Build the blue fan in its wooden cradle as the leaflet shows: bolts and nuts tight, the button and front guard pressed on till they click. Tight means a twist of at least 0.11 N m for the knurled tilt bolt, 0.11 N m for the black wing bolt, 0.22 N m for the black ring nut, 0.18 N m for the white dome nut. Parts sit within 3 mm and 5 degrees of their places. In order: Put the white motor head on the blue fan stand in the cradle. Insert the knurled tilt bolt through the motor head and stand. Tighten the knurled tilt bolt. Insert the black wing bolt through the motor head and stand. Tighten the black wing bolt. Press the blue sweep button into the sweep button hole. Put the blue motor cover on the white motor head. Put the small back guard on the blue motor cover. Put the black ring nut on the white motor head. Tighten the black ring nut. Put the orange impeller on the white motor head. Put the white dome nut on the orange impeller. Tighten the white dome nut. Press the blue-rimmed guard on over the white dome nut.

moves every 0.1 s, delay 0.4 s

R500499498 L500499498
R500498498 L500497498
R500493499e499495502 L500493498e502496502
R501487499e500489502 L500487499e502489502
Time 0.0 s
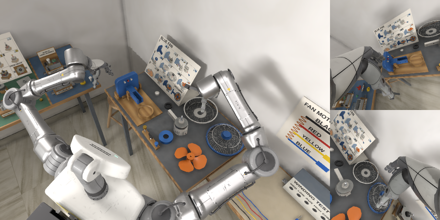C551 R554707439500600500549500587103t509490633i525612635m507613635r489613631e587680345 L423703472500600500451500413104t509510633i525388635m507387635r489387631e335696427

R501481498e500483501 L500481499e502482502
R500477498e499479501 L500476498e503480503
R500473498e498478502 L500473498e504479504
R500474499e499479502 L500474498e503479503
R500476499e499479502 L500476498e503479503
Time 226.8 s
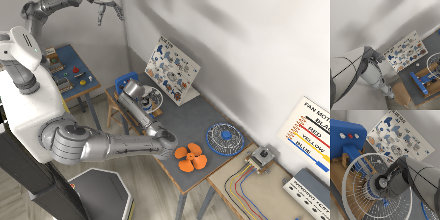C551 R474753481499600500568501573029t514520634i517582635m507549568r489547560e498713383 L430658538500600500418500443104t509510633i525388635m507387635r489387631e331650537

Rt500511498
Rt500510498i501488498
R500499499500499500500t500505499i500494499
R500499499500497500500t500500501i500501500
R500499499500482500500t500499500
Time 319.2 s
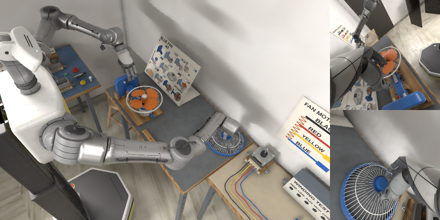C551 R593771436500600499553500585035t513515634i517585635m507547580r489543571e515694361 L443722509500600501437500577060t512487634i525411635m507411635r489411631e341653539

Rt500499500i500495499 L469486527500490501500
Rt500506499i501490498m500500499r500500499 L480490518500494501500
Rt500507499m500500498r500500498 L488494511
Rt500507499m500500497r500500497 L494497504
Rt500507499
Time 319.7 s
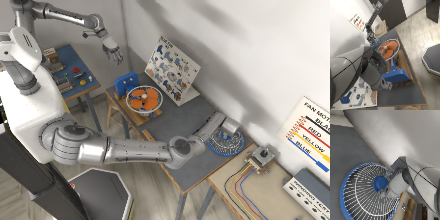C551 R593771436501600500553500585025t514521634i516578636m507547580r489543571e515694362 L422713529501600501420500559060t512487634i525411635m507411635r489411631e319638530

Rt500507499
Rt500507499m500500499r500501499
hold
hold
hold
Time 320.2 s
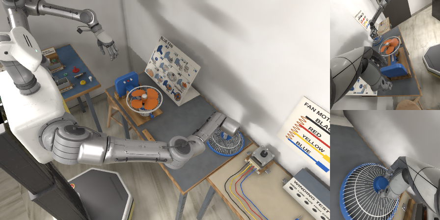C551 R593771436501600500553500585025t514521634i516576636m507547577r489543568e515694362 L417711534500600501418500557060t512487634i525411635m507411635r489411631e317635528

L501498498
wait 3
R498490498
R494479499
R482469505t500509499i501490498
R466466511t501511499i502489498m500500499
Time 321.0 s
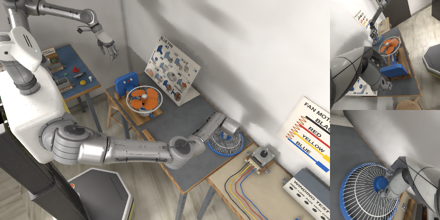C551 R593771436501600500553500585025t514521634i516576636m507547576r489544567e515694361 L417711533500600501418500557060t512487634i525411635m507411635r489411631e317636528

R453466516t501512498i502488497r500500499
R447468519t501513498i502487497m500500498e503492480
R446470520t501514497i501486496r500500498e502493487
R445470520t501516497i501485496e502494493 L500500499
R445470520t502517497i502484496m500500499
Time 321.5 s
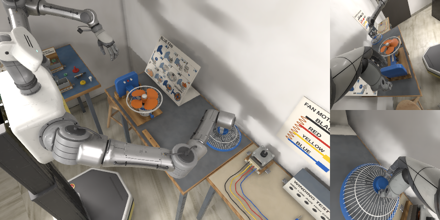C551 R581757440501600499554500584023t514521634i517575636m507547575r489544567e517690348 L417711533500600501418500557060t512487634i525411635m507411635r489411631e317635528

R445469520t502518496i503483496m500500498r500501499
R445469520t502519496i503482496
R445469520t502520496i503481495r500501499
R445468520t502521495i502479494m500501499r500500499
R445468521t502522495i502478493
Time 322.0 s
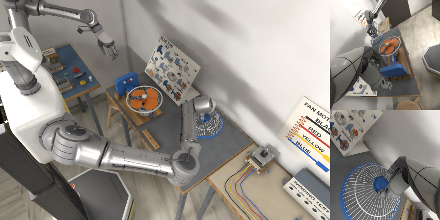C551 R554742451501600500554500584023t514521634i516574635m507547573r489545565e518688343 L417711533500600501418500557060t512487634i525411635m507411635r489411631e317636528

R445470521t502523495i502477493m500501499r500500499e502491527
R444472521t502524494i504476493m500500499r500500498
R443477521t502525493i504475492m500500498
R441483521t503527493r500501499
R439490522t503528493i505473491r500501499
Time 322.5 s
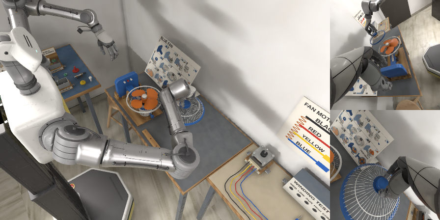C551 R526727462501600500554500584023t514522634i516574636m507548571r489545564e519686351 L417711533500600501418500557060t512487634i525411635m507411635r489411631e317636528

R439497522t503528492i505472490
R440502522t503530492i505471490m500500499
R441506521t503530492r500500499e483509544
R450511517t503530492e483509537
R462514512t503530491
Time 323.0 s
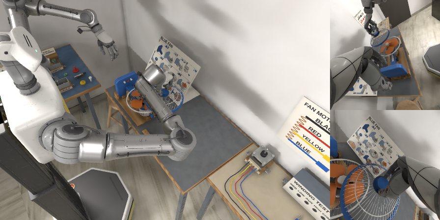C551 R496720474501600500554500584022t514522634i517574636m507548569r489546561e516687371 L417711533500600501418500557060t512487634i525411635m507411635r489411631e317636528

R479515506t503530491m499501499
R493513501t504530491
R500507498t504529491
R500502498t504529492
hold
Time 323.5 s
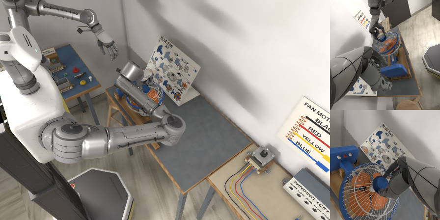C551 R473726482501600499554500584022t514523634i519574636m507548568r489546561e508693387 L417711534500600501418500557060t512487634i525411635m507411635r489411631e317636528

hold
hold
hold
hold
hold
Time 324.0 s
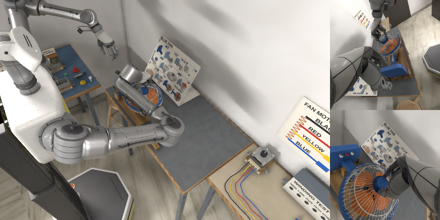C551 R473728482500600499553500585023t514523634i519574636m506549568r489546561e508694387 L417711533500600501418500557060t512487634i525411635m507411635r489411631e317636528

R501499498
R501499497
hold
Rt506530491
hold
Rt507530491
R500499498t507530492
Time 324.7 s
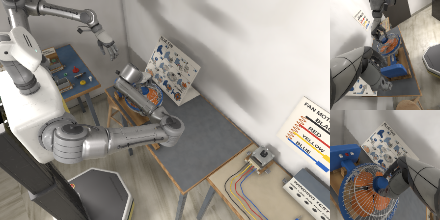C551 R473729482500600499553500585023t514523634i519574636m506549568r489546561e508694386 L417711533500600501418500557060t512487634i525411635m507411635r489411631e317636528

R501502498t507529492
R501504499501500500500t507529491
R501505499t508530491
R500505498501500499500t508530491
R500505498t508529492
R500504499t508529492
R500504499t509529491
R500505498t509530491
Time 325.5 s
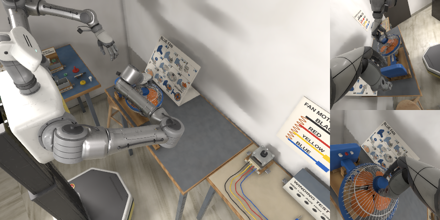C551 R474731482500600500553500585022t514523634i519574636m506549568r489546561e507696385 L417711533500600501418500557060t512487634i525411635m507411635r489411631e317636528

R499505498t509530491
R499505498t509529491
R500505499t510530491
R501506498t510530491
R501508498t510530492
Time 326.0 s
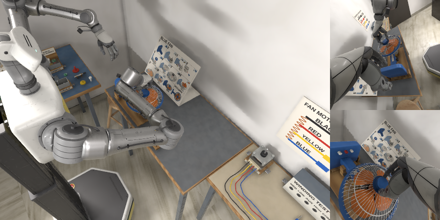C551 R474734482501600501553499585022t514523634i519574636m506549568r489546561e507698384 L417711533500600501418500557060t512487634i525411635m507411635r489411631e317636528

R501511499t510530492
R501513499t503529492
Rt503529492
R501500500500500500500t503529492
R501500499t503529492
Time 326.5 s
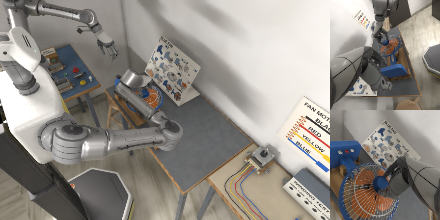C551 R474734482501600501553498585022t514523634i519574636m506549568r489546561e507698384 L417711533500600501418500557060t512487634i525411635m507411635r489411631e318636529

R501500499500500500500t503530492
Rt503530492
Rt503530492
Rt503530492
Rt503530492
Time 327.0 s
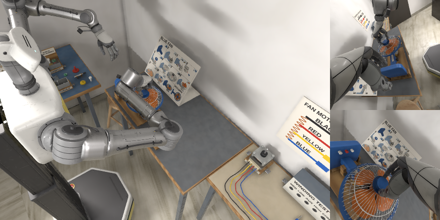C551 R474735482501600501553499585023t514522634i519573636m506549568r489546561e507698384 L418711534500600501418500557060t512487634i525411635m507411635r489411631e318636529

R500499498t503530492
R500498499t503530492
R500498499t503530492
Rt503530492
Rt503530492
Rt503530492
Rt503530492
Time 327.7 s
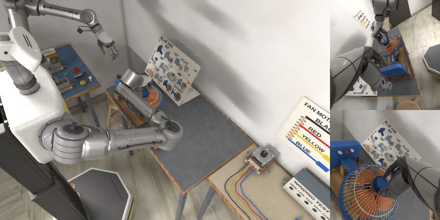C551 R474734482501600501553499585023t514522634i519573636m506549568r489546561e507698384 L417711533500600501418500557060t512487634i525411635m507411635r489411631e318636528

Rt503530492
Rt502525494i501477492
R500499499t501510499i500491498
Rt500499500i501500500
R500491498i501501500
R501479498i500501500
R505465495500500500500t500500499i500501500
R512458490t500498500i499505500m500499505r500499504
R527462480t499495500i498509500m500498508r500497507e518474481
R542473471t499493501i498511500m500498508r500497507
R551484465t499492500i498511500m500500506r500499506
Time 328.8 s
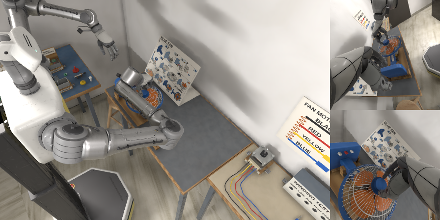C551 R474729482501600501553499585025t514520634i520574636m506549568r489546561e508695385 L417711533500600501418500557060t512487634i525411635m507411635r489411631e317636528

R552490464t499495500m500500505r500500504
R552492464
R551492465
R545493468r500500501e507487457
R538495473e504488466
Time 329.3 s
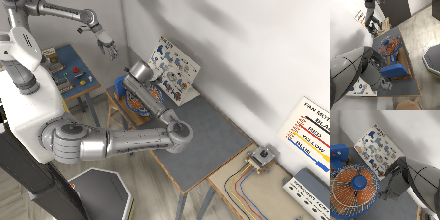C551 R493715470501600501553499585039t512512634i517588636m506547577r489543569e517686366 L418711533500600501418500557060t512487634i525411635m507411635r489411631e317636528

R527496481e502491477
R517497488
R507498494
R502499497
hold
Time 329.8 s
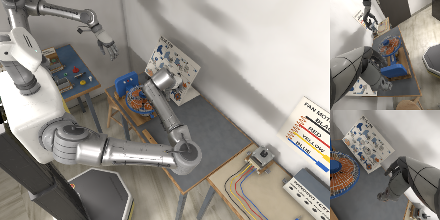C551 R516712454501600501553499585041t512511634i517590636m506547580r489543571e520680346 L417711533500600501418500557060t512487634i525411635m507411635r489411631e317636528

hold
hold
hold
hold
hold
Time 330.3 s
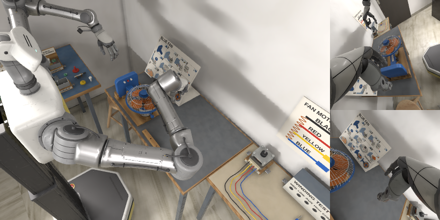C551 R519711452501600501553499585041t512511634i517590636m506547580r489543571e520679344 L417711533500600501418500557060t512487634i525411635m507411635r489411631e317636528

hold
hold
hold
hold
hold
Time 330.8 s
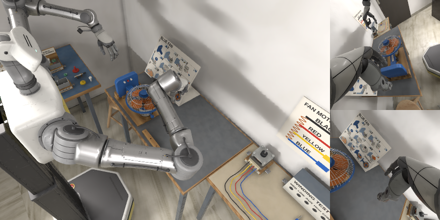C551 R519711452501600501553499585041t512511634i517590636m506547580r489543571e520679344 L417711533500600501418500557060t512487634i525411635m507411635r489411631e317636528

hold
hold
hold
hold
hold
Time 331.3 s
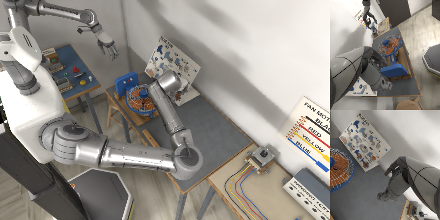C551 R519711452501600501553499585041t512511634i517590636m506547580r489543571e520679344 L417711533500600501418500557060t512487634i525411635m507411635r489411631e317636528

done
